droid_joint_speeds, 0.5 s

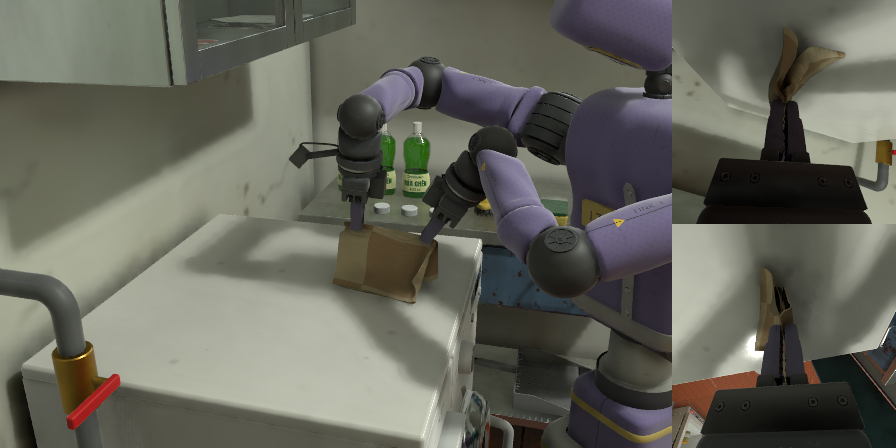R joints 131 70 -123 111 94 -95 -102, 322 -303 964, -6 -19 -98, -64 -74 19, 3. L joints 72 -18 -77 101 47 -90 64, 239 -227 952, 23 -49 -84, 71 68 -20, 2. Torso joints 325. Camera 813 580 1358, -42 -83 -37, -89 46 -2

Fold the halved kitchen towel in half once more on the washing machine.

[-0.24, -0.65, 0.05, -0.34, 0.10, 0.01, 0.22, 0.92, -0.08, 0.46, 0.27, 0.23, 0.24, 0.17, -0.28, 0.96, 0.000]
